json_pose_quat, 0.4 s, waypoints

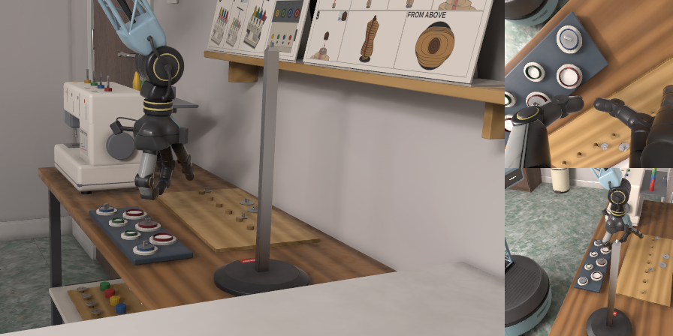R 758 104 55, 1 8 -100, 54 84 7, 15, tips 0 -20 157, 30 124 157, 0 18 160, -30 124 157. Camera 507 -1286 418, 31 93 -21, 95 -31 4
{"arm": {"position": [0.758, 0.104, 0.055], "rotation": [0.008, -0.281, -0.959, -0.037], "gripper": 0.015, "thumb": [0.000, -0.020, 0.157], "index": [0.030, 0.124, 0.157], "middle": [0.000, 0.018, 0.160], "ring": [-0.030, 0.124, 0.157]}}

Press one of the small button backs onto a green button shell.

{"arm": {"position": [0.858, 0.080, 0.051], "rotation": [-0.053, -0.073, -0.995, -0.038], "thumb": [0.000, -0.020, 0.158]}}
